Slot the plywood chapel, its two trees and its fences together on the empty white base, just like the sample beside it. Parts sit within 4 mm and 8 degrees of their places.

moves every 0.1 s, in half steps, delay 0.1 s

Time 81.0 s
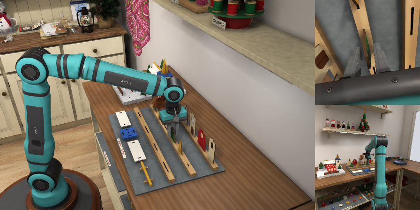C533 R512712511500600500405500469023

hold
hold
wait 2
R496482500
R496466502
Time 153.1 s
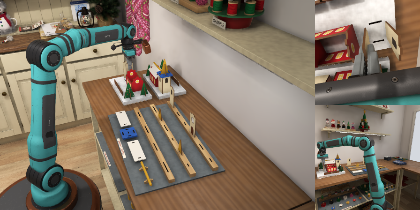C533 R454699656500600500462500592003

R500512498
R498510498
R498510498
hold
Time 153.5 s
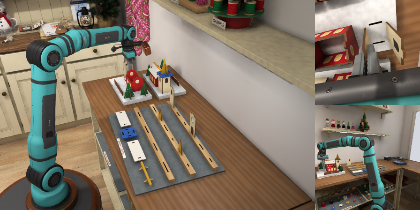C533 R454701656500600500462500592003

hold
hold
R500498498500500500514
hold
hold
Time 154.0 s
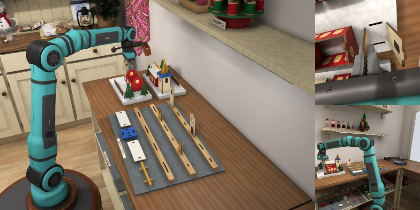C533 R454702656500600500462500592011

hold
hold
hold
hold
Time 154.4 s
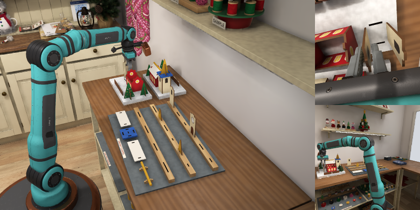C533 R454702656500600500462500592017

hold
hold
R500482498
R498464498
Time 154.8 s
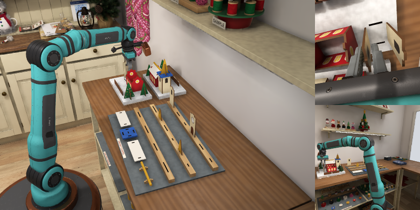C533 R454702656500600500462500592017

R498440496
R501426494500502500500
R512426483500510500500
R523436470500518500500
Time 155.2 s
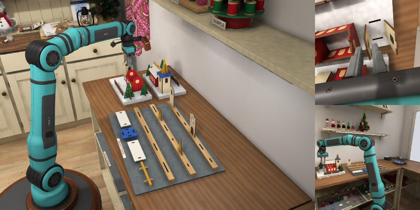C533 R454692655500600500462500593017

R539448450500530500500
R550456437500538500503
R557462429500544500500
R559468427500546500504
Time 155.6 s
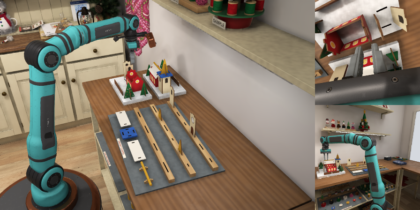C533 R461683647500600500480500598021

R559472427500546500500
R557476427500546500500
R557478427498546498500
R560482425498546498500
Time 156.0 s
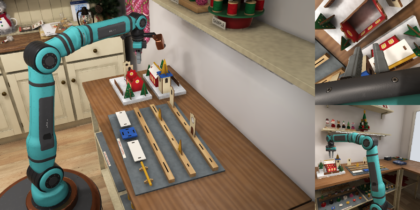C533 R471679634500600501509499600021

R559484427498546500500
R559488427500546500503
R557490427500546500500
R557494427500546498500
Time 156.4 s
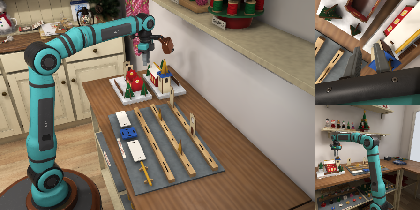C533 R482676622500600500537500593024

R557496427498544498500
R559500427498544500500
R559504427498546500500
R559506427500546500500
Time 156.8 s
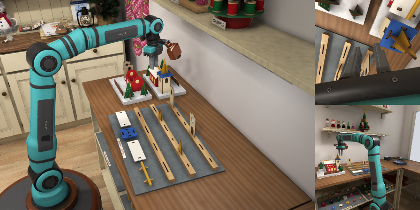C533 R493676609500600500561500579024

R557510427500546500500
R557512429500546500500
R557516429498546500500
R557520429498544498500
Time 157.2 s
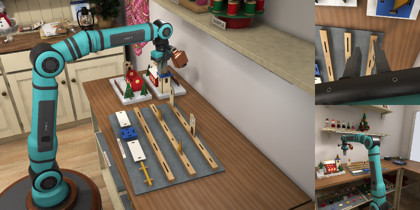C533 R503678596500600500581500558024

R553524433498542498500
R546530440500538498500
R532532459500528500500
R518532476
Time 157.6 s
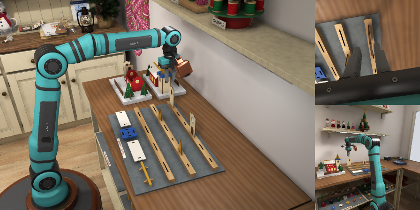C533 R513683585500600500593500536024

R507522491498506500500
hold
hold
hold
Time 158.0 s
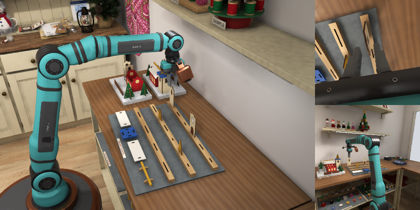C533 R515687583500600500595500531024

hold
hold
R496498502
R494496501
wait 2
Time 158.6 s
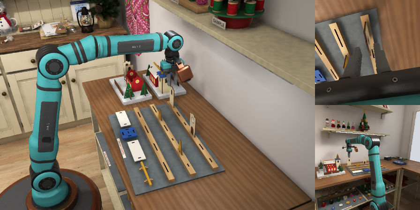C533 R514687583500600499595500531024

R498498500
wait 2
R498512500
R498528498
R500550498
R500562498
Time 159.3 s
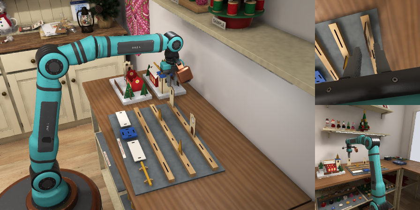C533 R514689583500600499595500531024

R498560500
R498546500
R496524500
hold
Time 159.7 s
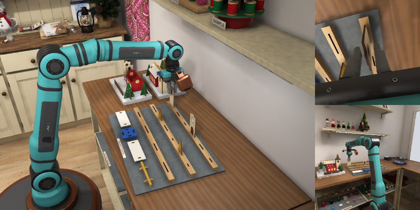C533 R515700583500600499595500531024

hold
R498498500500500500476
hold
hold
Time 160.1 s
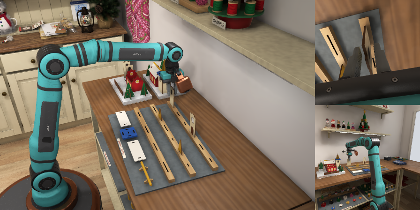C533 R514701583500600499595500531021

hold
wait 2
R498482500
R498466502
R496442502
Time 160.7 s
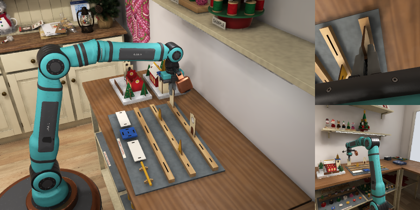C533 R515701583500600499595500531003

R491426505
R477406514
R461398526
R438406542500498500500
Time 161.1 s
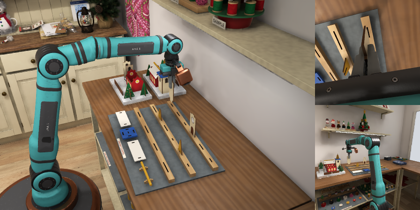C533 R514691583500600499595500531003

R420424557
R407446567502496500500
R400462573
R402470579
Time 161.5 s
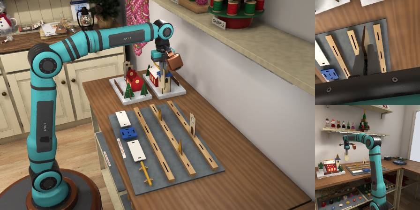C533 R501675593500600499595500532003

R404474583500498500500
R409476590500496500500
R412476594
R420476599
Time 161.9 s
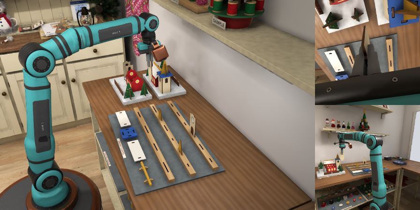C533 R484671607501600499594499534003

R428478603502498502500
R435478608502496502500
R441476611
R449476616
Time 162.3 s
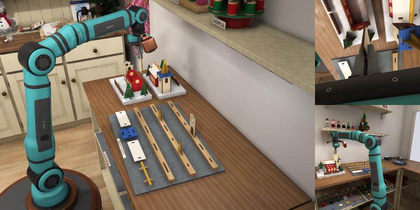C533 R471667626500600499594500535003

R456478618502498500500
R460484619
R464496617500496500500
R467524607
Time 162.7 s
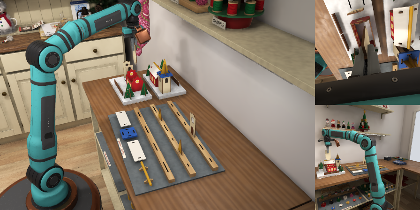C533 R463663647500600500593500537003

R473556590
R482588557
R491608527
R497610506
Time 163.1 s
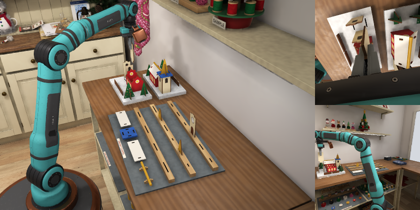C533 R458672664500600499592500538003

R500600500
R500576498
R500552498
R498526496
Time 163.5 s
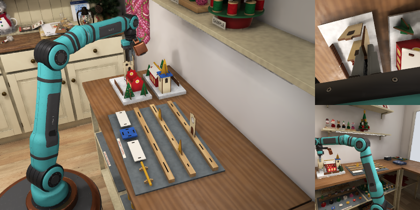C533 R458689665500600499592500538003

hold
hold
hold
hold
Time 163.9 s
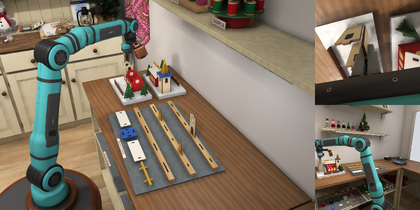C533 R458694665500600499592500538003

hold
R502496496
hold
hold
R500498496
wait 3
R498498496
R496502496
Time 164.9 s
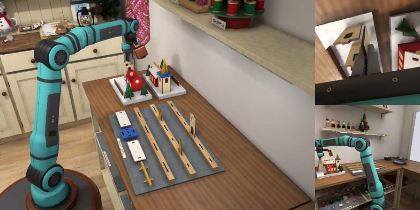C533 R458694665500600499592500538003

R494504495
R492506495
R495508493
R496508496
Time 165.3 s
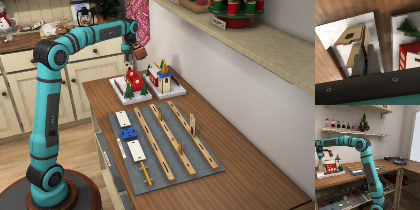C533 R457695664500600499592500538003

R498510496
R498510498
R498510498
R500510498
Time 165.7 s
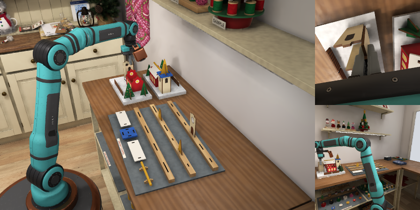C533 R457697664500600499592500538003

R500510496
R500510496
R500508496
R500508498
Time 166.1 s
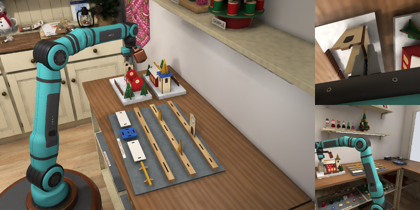C533 R457700664500600500592500538003

R498510498
R498510498
R498508498
hold
